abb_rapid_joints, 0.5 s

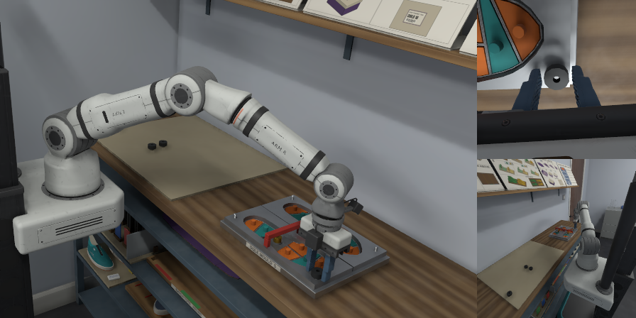R joints 64 57 59 0 64 -66, 371 -633 53, 0 0 -100, 4 -100 0, 37. Torso joints 508. Base. Camera -442 -1271 763, 59 69 -41, 78 -62 9
MoveAbsJ [64.0,57.0,58.8,0.3,64.3,-66.5], vmax, fine, tool0;
g_MoveTo 36.7;
Set_torso [507.7];
Set_base [0.0,0.0,0.0];

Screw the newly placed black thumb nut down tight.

MoveAbsJ [64.0,57.1,58.6,0.3,64.5,-79.2], vmax, fine, tool0;
g_MoveTo 0.0;
